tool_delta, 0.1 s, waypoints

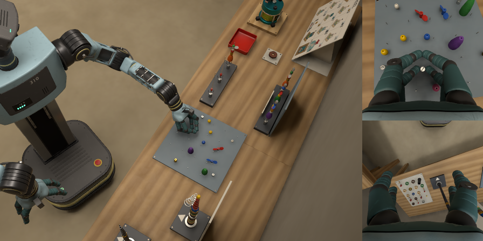R -373 1107 292, 0 100 0, 75 0 66, 112, tips 19 -66 131, 19 66 131, -19 66 131, -19 -66 131. L 114 1424 705, 53 74 -41, -61 -1 -79, 0, tips 19 7 131, 19 -8 131, -19 -13 131, -19 14 131. Base. Camera 2239, 4 88 46, 100 -5 0

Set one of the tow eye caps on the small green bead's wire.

R500501500500500500500 L505500494500500500501t500497498i500506497m500511497r500490497 B500500500
